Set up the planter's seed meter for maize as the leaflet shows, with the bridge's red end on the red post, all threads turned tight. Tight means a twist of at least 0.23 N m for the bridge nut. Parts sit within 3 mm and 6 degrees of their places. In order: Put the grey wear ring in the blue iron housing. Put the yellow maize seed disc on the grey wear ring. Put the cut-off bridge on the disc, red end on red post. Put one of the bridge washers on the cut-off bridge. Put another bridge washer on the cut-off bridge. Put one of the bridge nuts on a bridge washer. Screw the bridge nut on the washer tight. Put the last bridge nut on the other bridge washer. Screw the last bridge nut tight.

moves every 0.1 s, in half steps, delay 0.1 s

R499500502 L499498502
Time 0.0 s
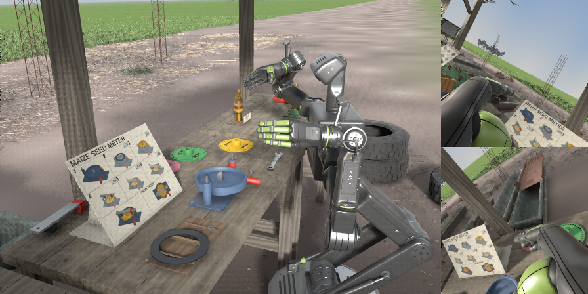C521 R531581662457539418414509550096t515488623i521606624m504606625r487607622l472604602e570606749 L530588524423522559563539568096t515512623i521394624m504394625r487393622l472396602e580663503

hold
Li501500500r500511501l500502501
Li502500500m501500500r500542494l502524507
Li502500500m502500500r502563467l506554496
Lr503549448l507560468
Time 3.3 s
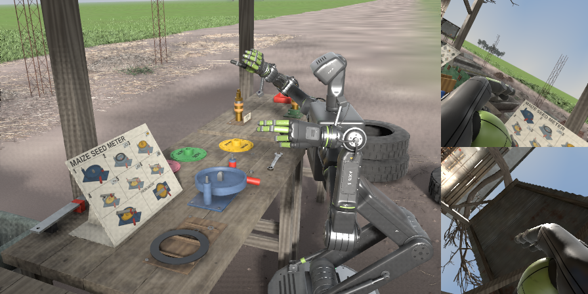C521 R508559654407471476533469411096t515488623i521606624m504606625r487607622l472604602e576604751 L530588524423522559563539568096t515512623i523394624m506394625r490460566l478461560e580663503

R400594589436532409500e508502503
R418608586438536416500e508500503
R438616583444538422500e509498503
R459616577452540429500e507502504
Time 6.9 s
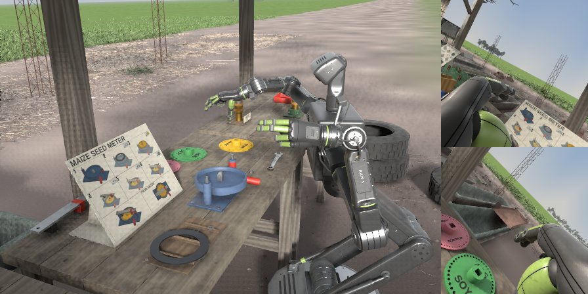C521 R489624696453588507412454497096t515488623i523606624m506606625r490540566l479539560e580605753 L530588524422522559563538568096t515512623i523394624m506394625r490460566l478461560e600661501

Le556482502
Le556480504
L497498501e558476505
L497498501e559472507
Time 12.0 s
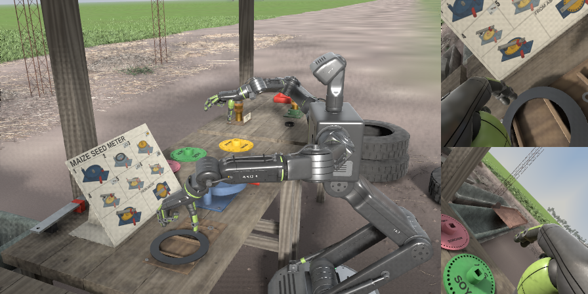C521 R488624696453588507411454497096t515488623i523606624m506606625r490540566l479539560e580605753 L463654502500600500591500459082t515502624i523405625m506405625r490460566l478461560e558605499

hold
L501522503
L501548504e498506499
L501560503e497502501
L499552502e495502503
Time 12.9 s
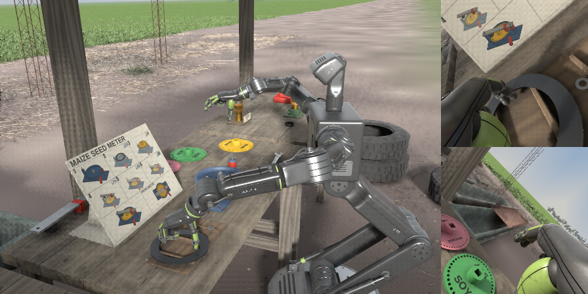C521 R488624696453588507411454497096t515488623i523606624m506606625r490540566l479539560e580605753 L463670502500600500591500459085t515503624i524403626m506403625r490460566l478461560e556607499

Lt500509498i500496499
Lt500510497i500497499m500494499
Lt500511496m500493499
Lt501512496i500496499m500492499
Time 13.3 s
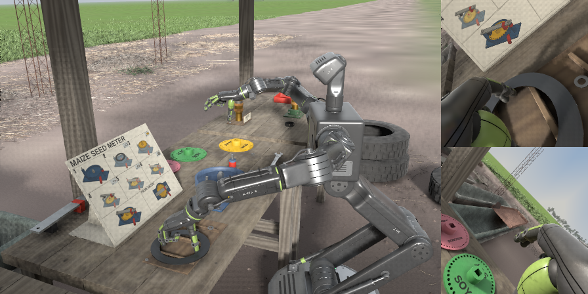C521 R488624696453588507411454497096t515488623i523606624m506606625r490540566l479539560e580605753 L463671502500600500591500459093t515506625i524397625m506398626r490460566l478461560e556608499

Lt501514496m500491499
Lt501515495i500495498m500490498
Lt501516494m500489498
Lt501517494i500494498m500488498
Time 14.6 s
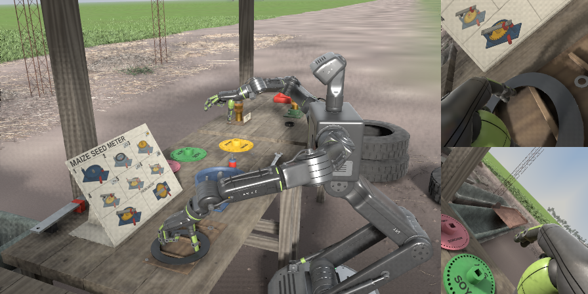C521 R488624696453588507411454497096t515488623i523606624m506606625r490540566l479539560e580605753 L463671502499600500591501459093t515506625i524397625m507398626r490460566l478461560e556608499

Lt501528488m499480495
Lt501529487i500489495m499480494
Lt501530486i500488495m499479494
hold
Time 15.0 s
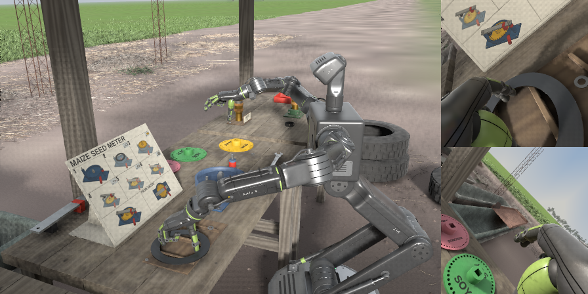C521 R488624696453588507411454497096t515488623i523606624m506606625r490540566l479539560e580605753 L463671502500600500591500459093t515505625i523396625m507398626r490460566l478461560e556608499

Li501489496m499478493
Lm499477493
Li501488495m499476493
hold
Li501487494m498475492
Lt502530487i501489495
Lm498474492
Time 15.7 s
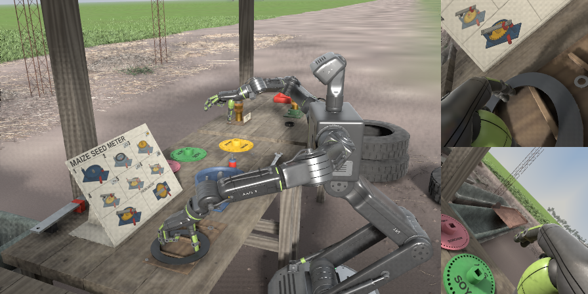C521 R488624696453588507411454497096t515488623i523606624m506606625r490540566l479539560e580605753 L463671502500600500591500459094t515505625i523396624m507397626r490460566l478461560e556608499

Lt502530487i501491497
Li501494498m498473491
Li501496499
Lt502531487i501498500m498472491
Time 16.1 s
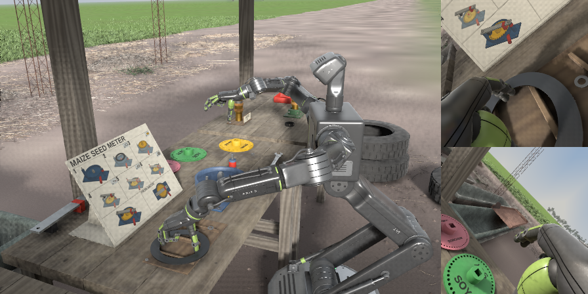C521 R488624696453588507411454497096t515488623i523606624m506606625r490540566l479539560e580605753 L463671502500600500591500459093t515504625i523395624m506396626r490460566l478461560e556607499

Lt503532486i501500500m498472490
Li500502501m498471490
Lt503532486i500503501
Lt503532485i500504501m498469489
Lt504532485i500499500
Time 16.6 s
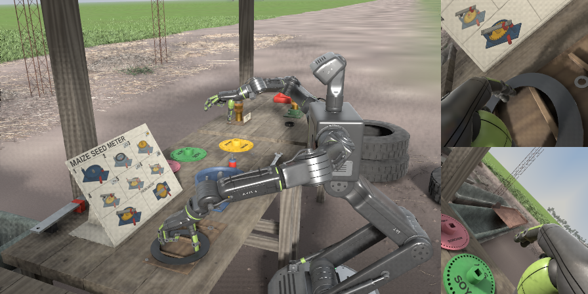C521 R488624696453588507411454497096t515488623i523606624m506606625r490540566l479539560e580605753 L463671502500600500591500459093t515505625i524398625m506398626r490460566l478461560e556608499

Lt504533485i500496499m499468488
Lm499467488
Li500497500m499466488
Lt504533484
Lt504534484i500497499m499465487
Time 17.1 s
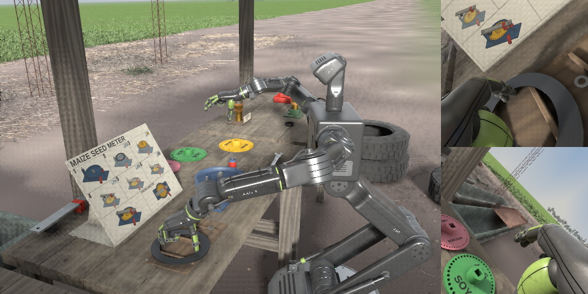C521 R488624696453588507411454497096t515488623i523606624m506606625r490540566l479539560e580605753 L463671502500600500591500459093t515505625i524396625m506397626r490460566l478461560e556608499

Lt503534484i500496499
Lt504534483i500495498
Lt504535483m498465486
hold
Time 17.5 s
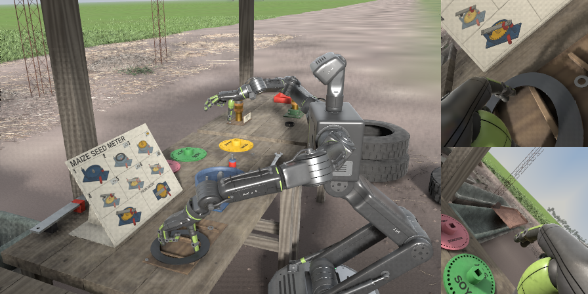C521 R488624696453588507411454497096t515488623i523606624m506606625r490540566l479539560e580605753 L463671502499600500591500459094t515505625i523396625m506397626r490460566l478461560e556608499

Lt505536482i501495498
L501494503i501495498
L501476503i501494498
L502454501t504536482
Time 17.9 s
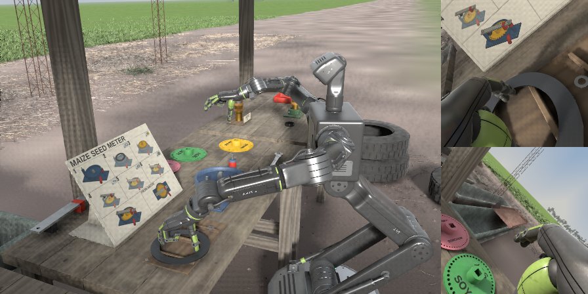C521 R488624696453588507411454497096t515488623i523606624m506606625r490540566l479539560e580605753 L463671502500600500591500459093t516505625i523396624m506397626r490460566l478461560e556607499

L501440503
L503442503t503536482i501495498
L503462503t503537481i501496498
Lt503537481
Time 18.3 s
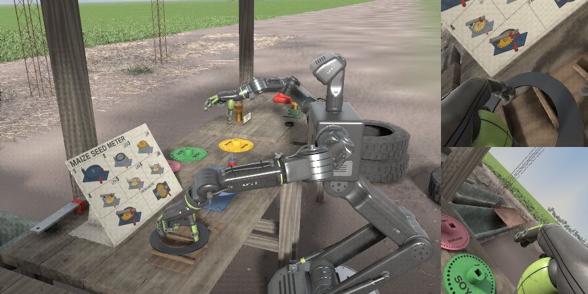C521 R488624696454588507411454497096t515488623i523606624m506606625r490540566l479539560e580605753 L463662502500600500591500459093t516505625i524396625m506397626r490460566l478461560e557605499

Li500497499
Lt503537480i500500501
Li500501500
Lt504537480
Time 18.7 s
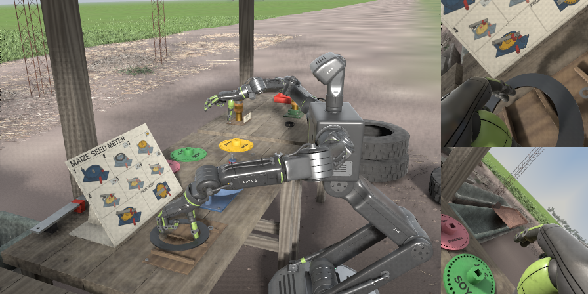C521 R488624696454588507411454497096t515488623i523606624m506606625r490540566l479539560e580605753 L463660502500600500591500459094t515506625i524396625m506398626r490460566l478461560e557604499

hold
Lt505535481i500497500
Li500497500
hold
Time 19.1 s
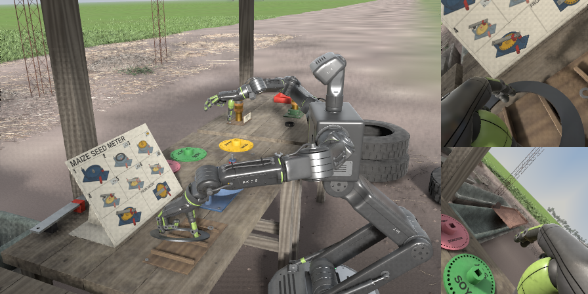C521 R488624696454588507411454497096t515488623i523606624m506606625r490540566l479539560e580605753 L463660502500600500591500459095t515507625i524396624m506399626r490460566l478461560e557604499

hold
Lt506535482
Lt506534482
hold
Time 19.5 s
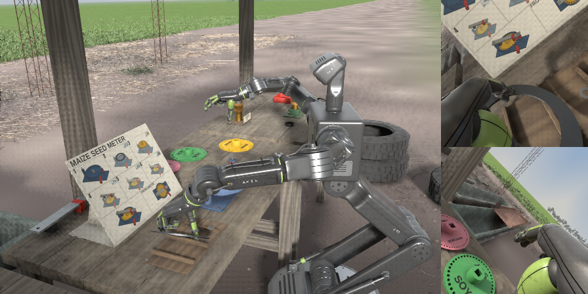C521 R488624696454588507411454497096t515488623i523606624m506606625r490540566l479539560e580605753 L463660502500600500591500459095t515507625i524394624m506398626r490460566l478461560e557604499

Lt504534483
hold
Lt505533483
hold
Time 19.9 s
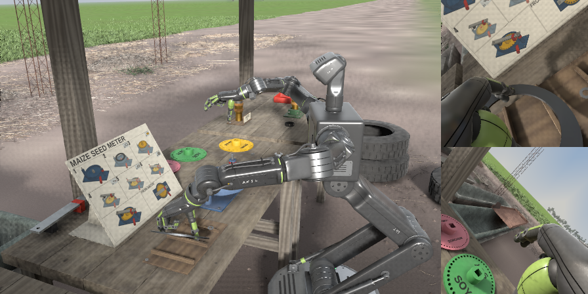C521 R488624696454588507411454497096t515488623i523606624m506606625r490540566l479539560e580605753 L463660502500600500591500459095t515506625i524394624m506398626r490460566l478461560e557604499

hold
Lt504533483
Lt503533483
hold
Lt503533484
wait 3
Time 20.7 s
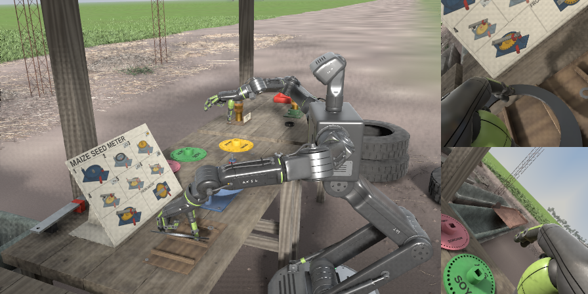C521 R488624696454588507411454497096t515488623i523606624m506606625r490540566l479539560e580605753 L463660502500600500591500459095t514506625i524394624m506398626r490460566l478461560e557604499

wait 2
Lt503533483
hold
Lt504533483
hold
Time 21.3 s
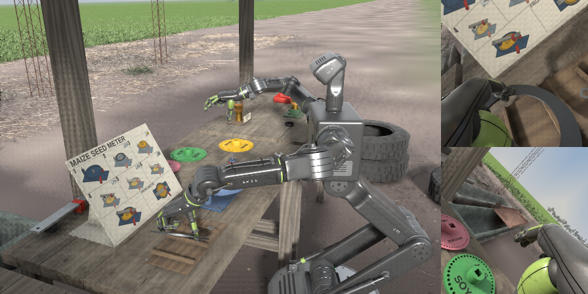C521 R488624696454588507411454497096t515488623i523606624m506606625r490540566l479539560e580605753 L463660502500600500591500459095t513507624i524394624m506398626r490460566l478461560e557604499

hold
Lm499464487
Lt505533484
Lt506532484
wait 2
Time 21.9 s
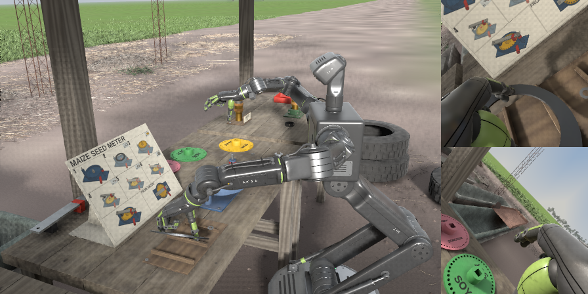C521 R488624696454588507411454497096t515488623i523606624m506606625r490540566l479539560e580605753 L463660502500600500591500459095t514506625i524394624m506398626r490460566l478461560e557604499

hold
hold
Lt506533484
L502502501
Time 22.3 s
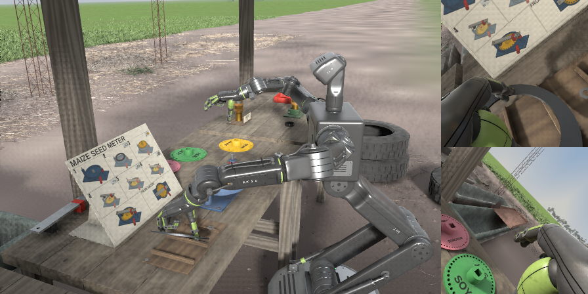C521 R488624696454588507411454497096t515488623i523606624m506606625r490540566l479539560e580605753 L463660502500600500591500459095t514506625i524394624m506398626r490460566l478461560e557604499

L502514501m500464487
L501524503
L501528503t502534484
L501528503t500534483
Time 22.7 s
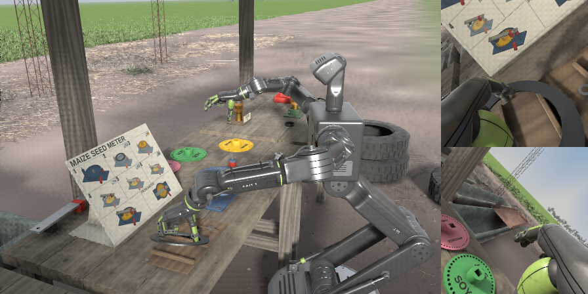C521 R488624696454588507411454497096t515488623i523606624m506606625r490540566l479539560e580605753 L463665502500600500591500459095t516505625i524394624m507397626r490460566l478461560e557605499

L502528501t501534483m498465486
L504520501
L504508501t504534483m498465486
Lm498466487
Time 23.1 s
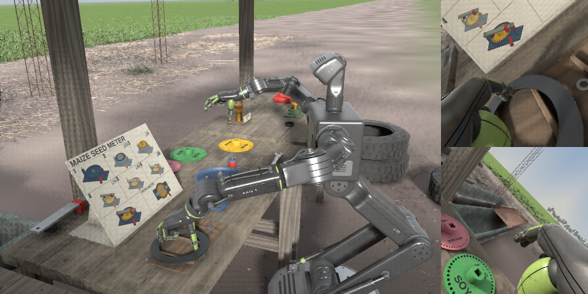C521 R488623696453588507411454497096t515488623i523606624m506606625r490540566l479539560e580605753 L462670502498600500591502459096t513507624i524395624m506396625r490460566l478461560e556607499

Lt505532484
Lt505532484
Lt502505498i500510501m500496499
Lt502499500m500503500
Lt501497500i500506500m500505500
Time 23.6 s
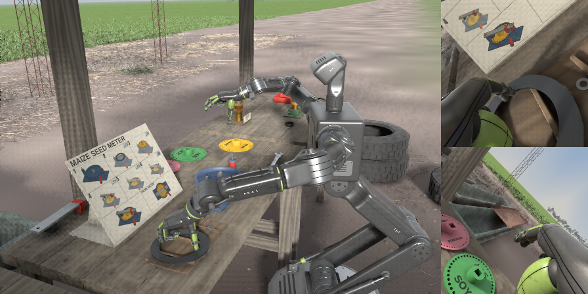C521 R488623696453588507412454497096t515488623i523606624m506606625r490540566l479539560e580605753 L462670502498600500591502459095t514507624i523397625m506396625r490460566l478461560e557608499

Li500502500m500506500
Lm500505500
Lt500498499i500501500m500504500
Lt500488502i500507501m500507501r500500499l501500498
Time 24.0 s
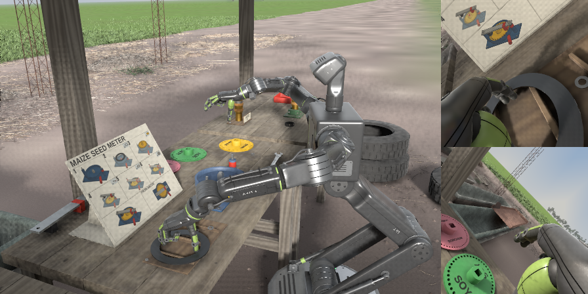C521 R488624696454588507411454497096t515488623i523606624m506606625r490540566l479539560e580605753 L463671502500600500591500459086t515504625i523404625m506402625r490460566l478461560e556607499

Lt500499500i500501500m500501500r500500499l501500500
Lr499500500
Lr500500501
Li500498500
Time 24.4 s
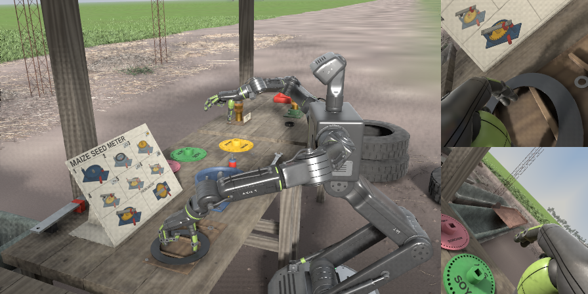C521 R488624696453588507411454497096t515488623i523606624m506606625r490540566l479539560e580605753 L463671502500600500591500459079t515500625i523406626m506405625r490460566l479461560e556607499

hold
hold
L502470501
L502444501
L503436503
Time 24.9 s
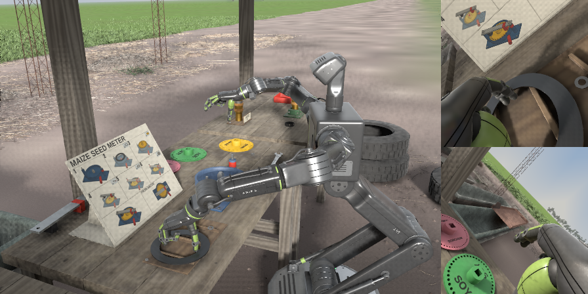C521 R488624696454588507411454497096t515488623i523606624m506606625r490540566l479539560e580605753 L463669502500600500591500459083t515502624i524404626m506404625r490460566l479461560e556607499

L503444503
L504466501
L502486501
hold
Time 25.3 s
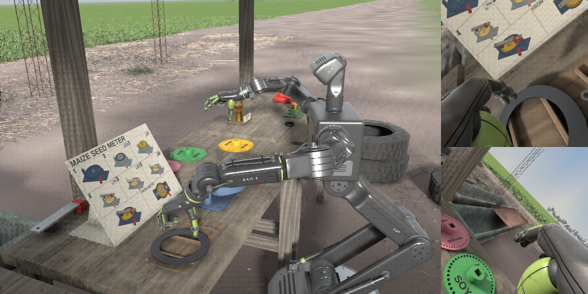C521 R488624696453588507411454497096t515488623i523606624m506606625r490540566l479539560e580605753 L463658502500600500591500459083t515502624i524404626m506404625r490460566l479461560e557603499

hold
L503518499
L503538499
L503544499
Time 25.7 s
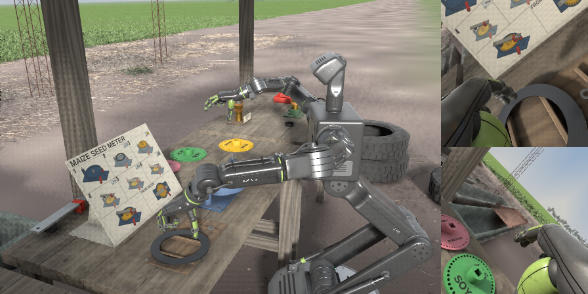C521 R488624696453588507411454497096t515488623i523606624m506606625r490540566l479539560e580605753 L463661502500600500591500459083t515502624i523404626m506404625r490460566l479461560e557604499

L502538501
L502534501
L502530501t500506500i500494500m500494500
L502516501t500510498i500491499m500489500
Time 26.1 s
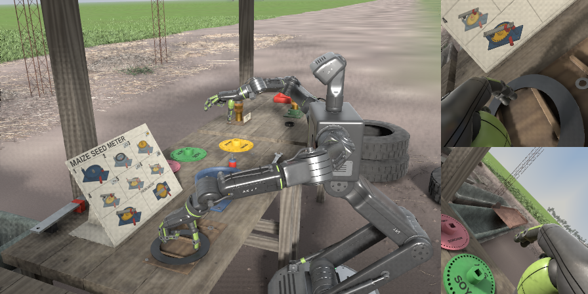C521 R488624696453588507411454497096t515488623i523606624m506606625r490540566l479539560e580605753 L463669502500600500591500459083t515502624i524404626m506404625r490460566l479461560e557607499

Li500492498
Lt500508498i500496499
Lt501509497m500494499
Lt501511497i500497499m500494499
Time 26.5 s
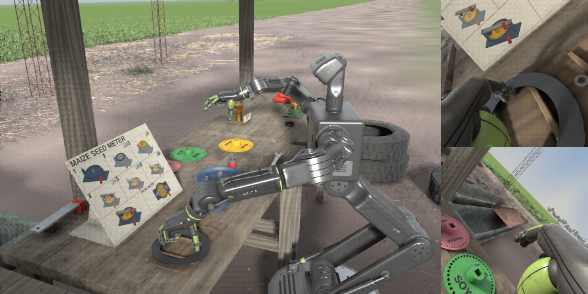C521 R488624696453588507411454497096t515488623i523606624m506606625r490540566l479539560e580605753 L463671502500600500591500459093t515506625i524396625m506398626r490460566l479461560e556608499

Lt501512496m500493499
Li500496498m500492499
Lt501513495i501494498m500490499
Lt501513496m500489499
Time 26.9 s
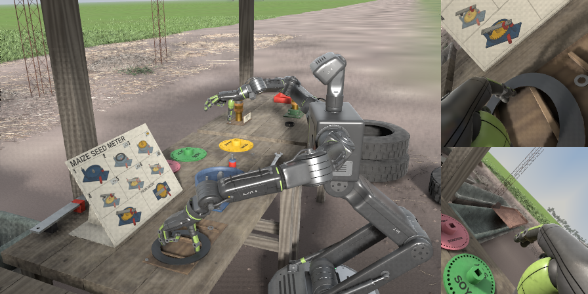C521 R488624696453588507411454497096t515488623i523606624m506606625r490540566l479539560e580605753 L463671501500600500591500459093t515506624i523398625m506399626r490460566l479461560e557608499

Lt502513496i501493498m500488499
Lt500513496m500488498
Lt501514495i500493497m500487497
Lt501515495i500493497m500487497
Lt503516494i500492497m500486496
Lt500517494m500485496
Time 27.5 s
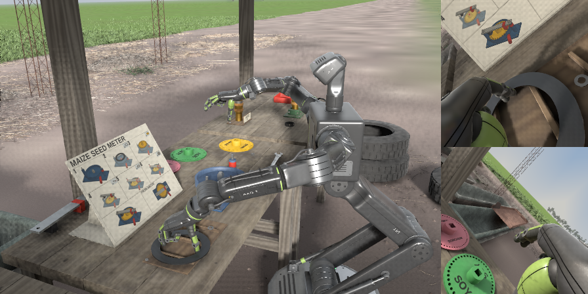C521 R488624696453588507411454497096t515488623i523606624m506606625r490540566l479539560e580605753 L463671501500600500591500459093t515505624i524396625m507397626r490460566l479461560e557608499

Lt503518493
Lt498518493i501492497m499484496
Lt500519493
Lt498519493m499484496
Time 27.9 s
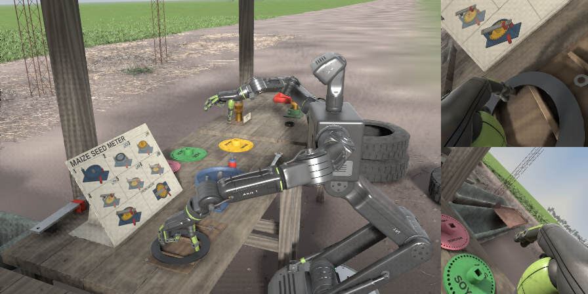C521 R488624696453588507411454497096t515488623i523606624m506606625r490540566l479539560e580605753 L463671501500600500591500459094t516504624i524395624m507396626r490460566l479461560e557608499

Lt501520493m499484496
Lt497520493i501492497m499483496
Lt501521492m499483495
Lt501521492m499482495
Lt500522492
Lt497523491m499482495
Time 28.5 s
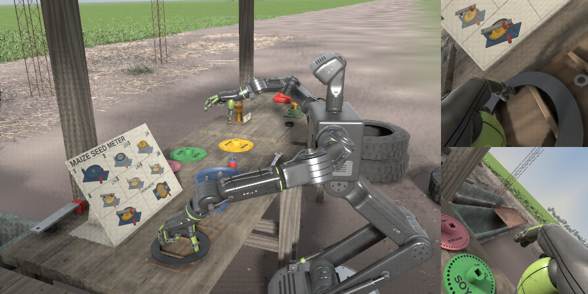C521 R488624696453588507411454497096t515488623i523606624m506606625r490540566l479539560e580605753 L463671501500600500591500459094t515504624i524394624m507396626r490460566l479461560e557608499

Lt500524491
Lt500524490m499481494
Lt500525489
Lt497526489
Lt501528488m499480494
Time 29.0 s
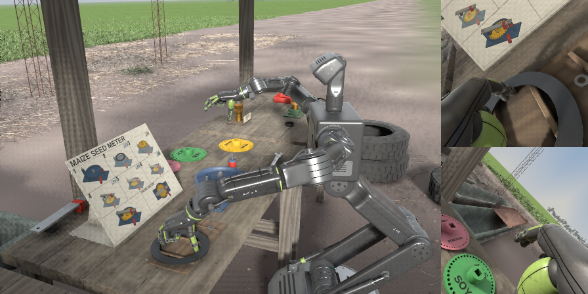C521 R488624696453588507411454497096t515488623i523606624m506606625r490540566l479539560e580605753 L463671501500600500591500459094t515504624i524394624m506396626r490460566l479461560e556608499

Lt500529488
Lt503530487m499479494
Lt501531486i501491496
Lt503532484
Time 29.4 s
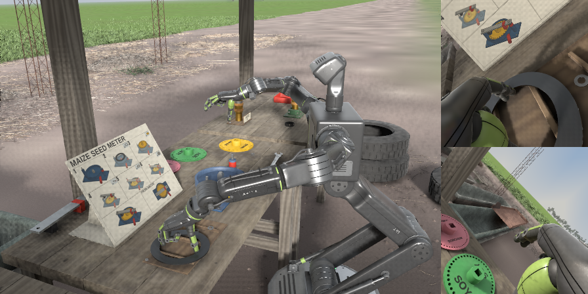C521 R488624696453588507411454497096t515488623i523606624m506606625r490540566l479539560e580605753 L463671501500600500591500459094t513504625i524395625m506396626r490460566l479461560e556608499

Lt502533484m498477493
Lt502534483
Lt502535482i501489495m498476492
Lt502534483m499475492
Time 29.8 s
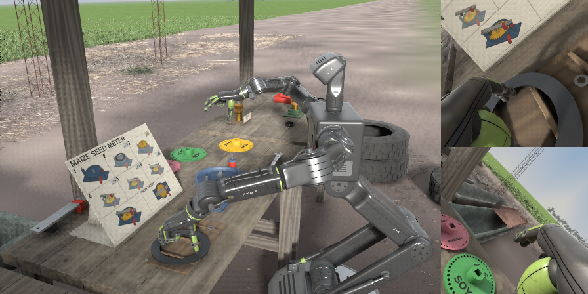C521 R488624696453588507411454497096t515488623i523606624m506606625r490540566l479539560e580605753 L463671502500600500591500459094t514505625i523396625m506397626r490460566l479461560e557608499

Li502488495m499474492
hold
Lt502534483m499473491
Lt502534483i502488494m499473491
Lt503534483m498472490
Li502487494m498471490
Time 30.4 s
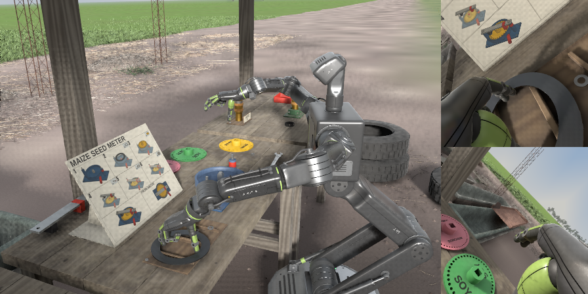C521 R488624696453588507411454497096t515488623i523606624m506606625r490540566l479539560e580605753 L463671502500600500591500459094t514505625i524396625m507397626r490460566l479461560e556608499

hold
Lt503535483m498471490
Lt503535483i502486494m498470490
hold
Lt504536482m498469489
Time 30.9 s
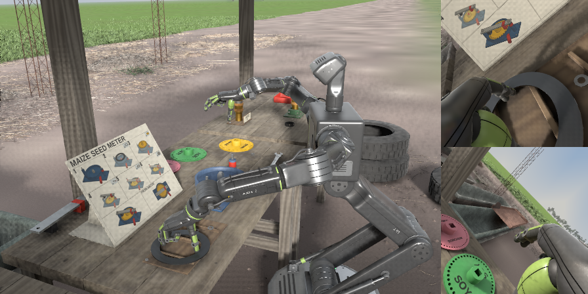C521 R488624696453588507411454497096t515488623i523606624m506606625r490540566l479539560e580605753 L463671501500600499591499459094t515505625i524395625m506396626r490460566l479461560e556607499

L501494503
L502476501
L502454501m498469489
L503440503i501487494m498469488
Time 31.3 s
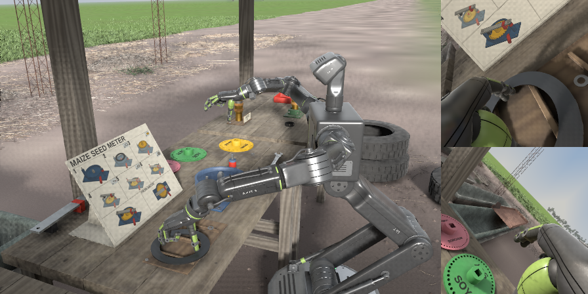C521 R488624696454588507411454497096t515488623i523606624m506606625r490540566l479539560e580605753 L463670501501600499591499459094t516503626i524394624m507395626r490460566l479461560e557607499

L503444503
L501464503m497469488
hold
L502494501t504538482i502488494m498468487
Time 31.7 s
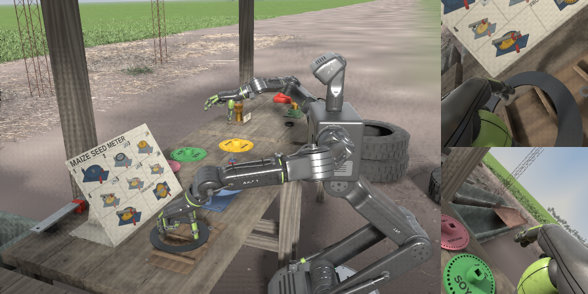C521 R488623696453588507411454497096t515488623i523606624m506606625r490540566l479539560e580605753 L463660502500600500591500459094t516503626i524394624m506395626r490460566l479461560e558604499

Lm498468487
Lt503538482i502489494
L503494503
L503488505i502490495
